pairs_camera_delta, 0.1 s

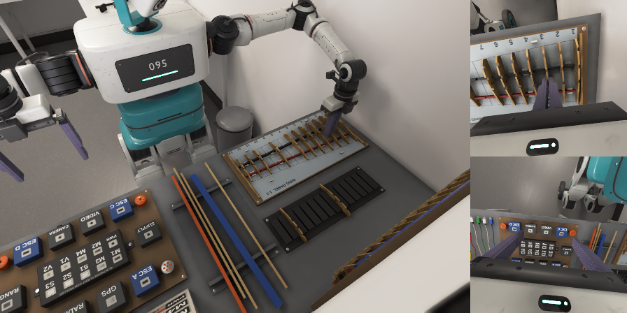R -428 18 608, -1 64 77, 88 -36 30, 128. L 358 -97 993, -1 64 77, 86 -39 33, 4. Base. Camera 1535, 1 -64 -77

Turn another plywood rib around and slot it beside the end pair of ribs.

R: position x=+0 y=+0 z=+0 | L: position x=+0 y=+0 z=+1 rotation rx=+0.0 ry=+0.0 rz=+0.0 grip=+9 | base forward=+0 left=+0 turn_left=+0.0
